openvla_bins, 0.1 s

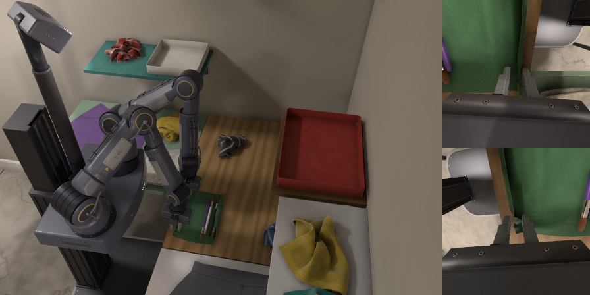R -183 320 1657, -12 69 71, 97 24 -7, 20. L -153 206 1774, -12 69 72, -97 -24 7, 20. Base. Camera 2154, -2 -71 -70

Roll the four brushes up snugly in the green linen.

128 128 128 128 128 128 46 128 127 127 128 128 128 47 128 128 128
